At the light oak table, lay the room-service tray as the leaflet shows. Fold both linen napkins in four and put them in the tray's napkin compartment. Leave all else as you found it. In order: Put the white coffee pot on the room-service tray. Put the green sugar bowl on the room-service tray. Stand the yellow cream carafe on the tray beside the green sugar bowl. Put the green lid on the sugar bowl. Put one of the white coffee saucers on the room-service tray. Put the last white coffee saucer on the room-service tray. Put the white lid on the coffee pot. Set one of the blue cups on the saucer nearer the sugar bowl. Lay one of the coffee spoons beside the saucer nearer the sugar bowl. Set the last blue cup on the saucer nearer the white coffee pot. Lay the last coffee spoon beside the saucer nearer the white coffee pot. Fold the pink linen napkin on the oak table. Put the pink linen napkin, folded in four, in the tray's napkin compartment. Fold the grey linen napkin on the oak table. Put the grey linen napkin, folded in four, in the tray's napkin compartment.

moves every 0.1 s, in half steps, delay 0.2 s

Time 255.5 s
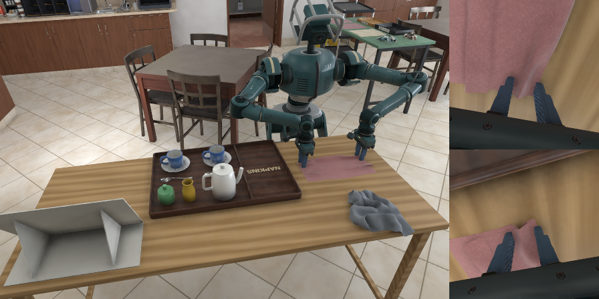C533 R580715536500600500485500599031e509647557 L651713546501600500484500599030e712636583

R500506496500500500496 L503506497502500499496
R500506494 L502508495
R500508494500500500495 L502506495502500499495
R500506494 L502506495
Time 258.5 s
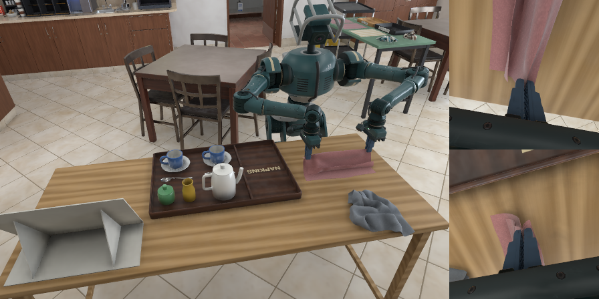C533 R582696524500600501485499599003e513640554 L653695534500600501484499599003e710629581

R504464466 L504464466
R504464466 L506464466
R504464466 L506464466
R507464467 L504464466
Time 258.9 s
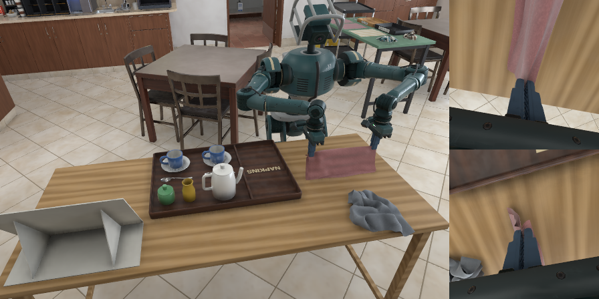C533 R583688517500600501485499599003e516636552 L654686527500600501484499599003e708626580

R506466470 L504466471
R503470473 L503470475
R502476482 L504476481
R501482487 L503482486
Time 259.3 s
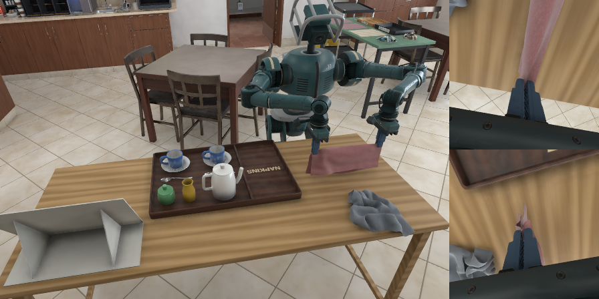C533 R584680510500600500485499599003e521632551 L655679520500600501484499599003e704624577

R502490493
L501498497
hold
hold
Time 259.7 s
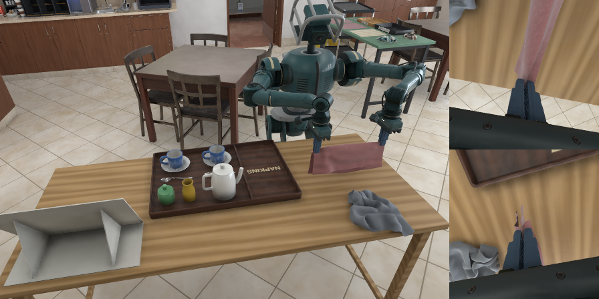C533 R585677507500600500485500599003e523631550 L656676518500600501484499599003e702622576

hold
hold
hold
hold
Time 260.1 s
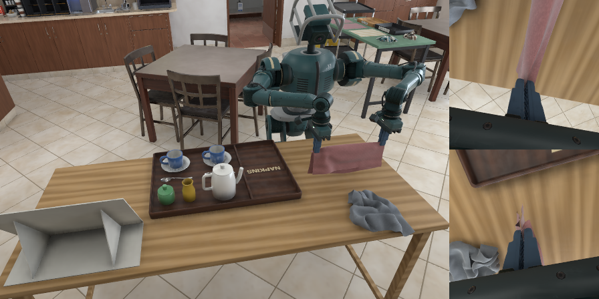C533 R585677507500600500485500599003e523631550 L656676518500600501484499599003e702622576

hold
hold
hold
hold
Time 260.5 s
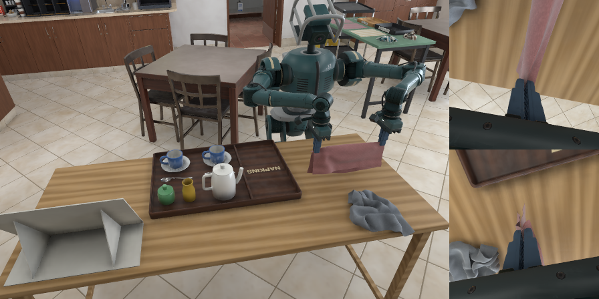C533 R585677507500600500485500599003e523631550 L656676518500600501484499599003e702622576

hold
hold
hold
hold
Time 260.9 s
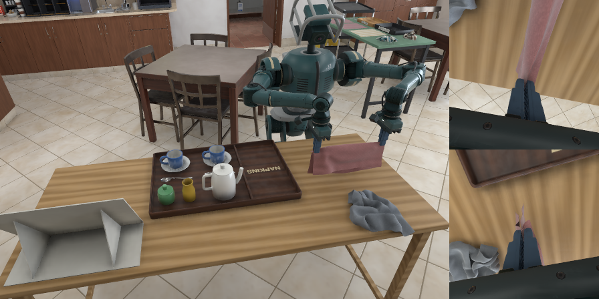C533 R585677507500600500485500599003e523631550 L656676518500600501484499599003e702622576

hold
R488492560 L491492561e532484528
R478486622 L485486623e558478551
R473482638 L485482641e560482556
R482492599 L489490600
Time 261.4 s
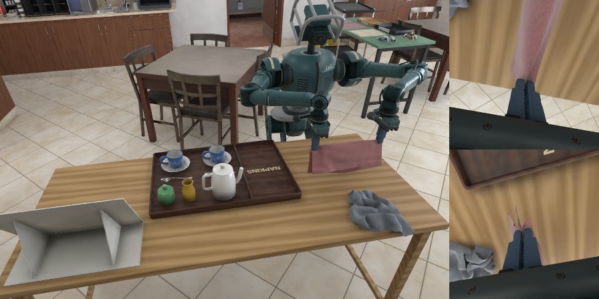C533 R583676516500600501485499599003e520631551 L655675526500600501484499599003e704621578

R492500535 L496500536
R507502446 L507502446
R520500377e562492472 L518500378
R522502361 L522502361
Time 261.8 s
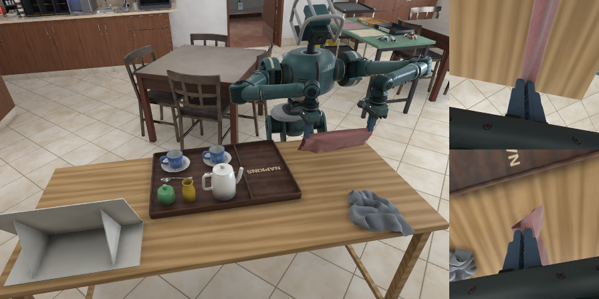C533 R580674531500600500485500599003e509630556 L653673541500600500484500599003e713619587

R515500398 L517502399
R505500462 L507500461
R492498548 L492498548
R482498611 L483498613
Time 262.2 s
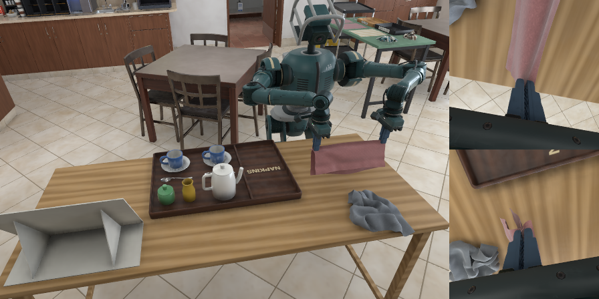C533 R584675507500600501485499599003e523629550 L656673517500600501484499599003e702621577

R478498634 L479496636e558488553
R482500605 L484498604e538488539
R490502553 L493502554e519492521
R505502464 L506502466
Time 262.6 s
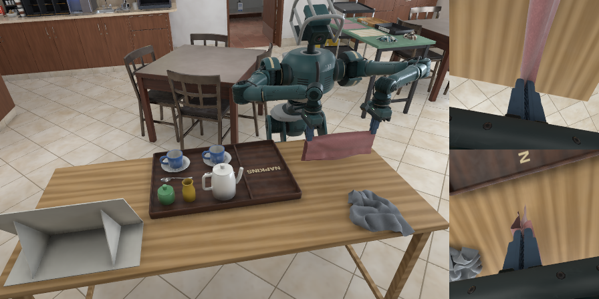C533 R581674529500600500485500599003e512630555 L653673539500600500484500599003e711620584

R520500388 L517500387
R523502359 L522502355
R516502389 L518502389
R508500437 L510500436
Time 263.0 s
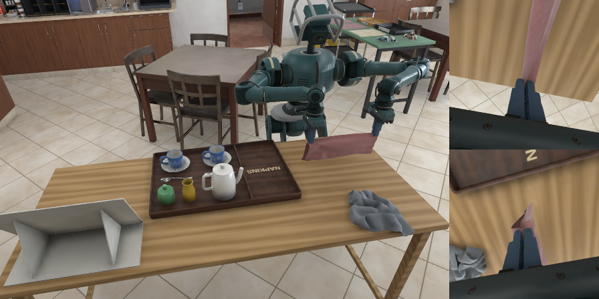C533 R583675517500600501485499599003e515630553 L655673528500600501484499599003e709620582

R501498480 L504498481
R498500507 L498500507
R498500511 L498500511
L500498504
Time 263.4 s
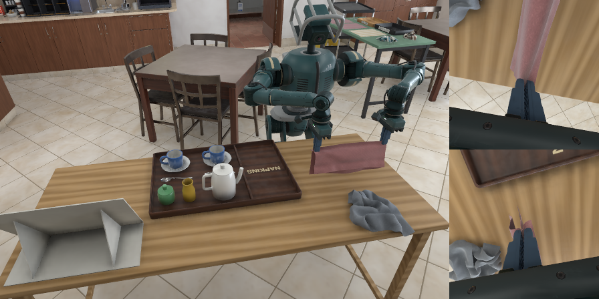C533 R584675506500600501485499599003e524630550 L657673517500600501484499599003e701621576

hold
hold
hold
hold
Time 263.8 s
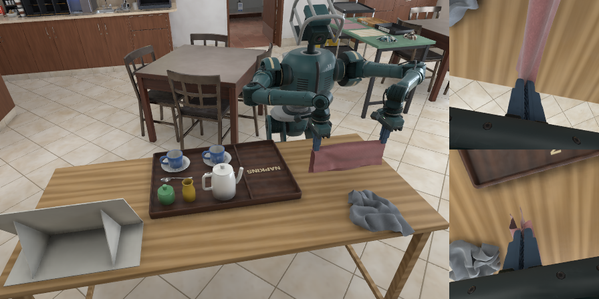C533 R584675507500600500485500599003e523630550 L656673518500600501484499599003e702621577

hold
hold
hold
hold
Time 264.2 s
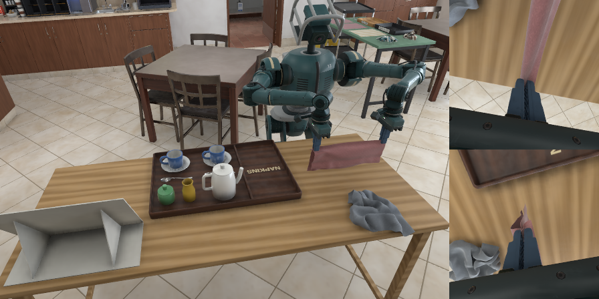C533 R584675507500600500485500599003e523630550 L656673518500600501484499599003e702621577

hold
hold
hold
hold
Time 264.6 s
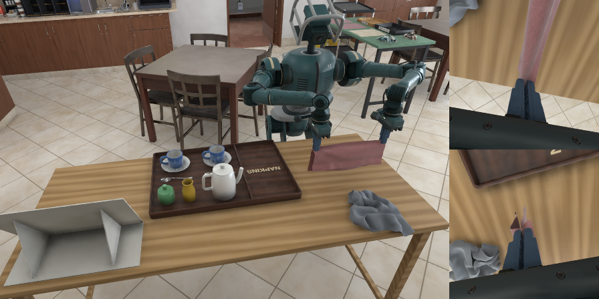C533 R584675507500600500485500599003e523630550 L656673518500600501484499599003e702621577

hold
hold
hold
hold
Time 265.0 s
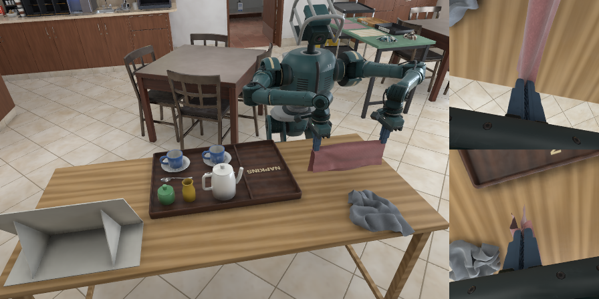C533 R584675507500600500485500599003e523630550 L656673518500600501484499599003e702621577

hold
hold
hold
hold
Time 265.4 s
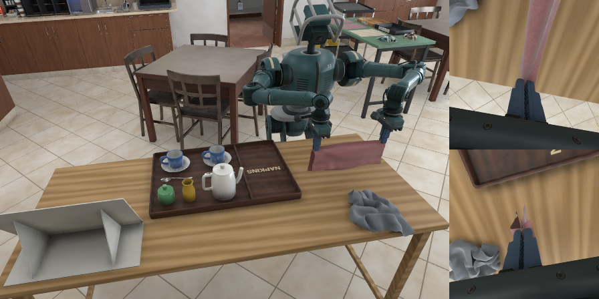C533 R584675507500600500485500599003e523630550 L656673518500600501484499599003e702621577

hold
hold
hold
hold
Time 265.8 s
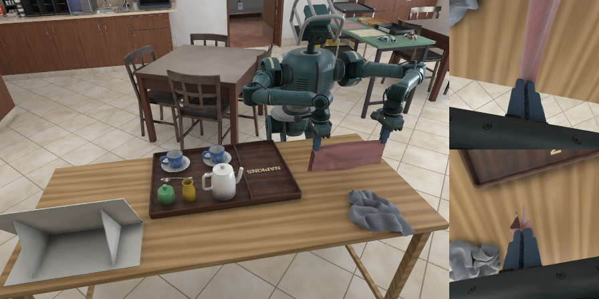C533 R584675507500600500485500599003e523630550 L656673518500600501484499599003e702621577

hold
hold
R498502511504500500500 L499502513504500500500
R495502527511500502500 L497502527511502500500
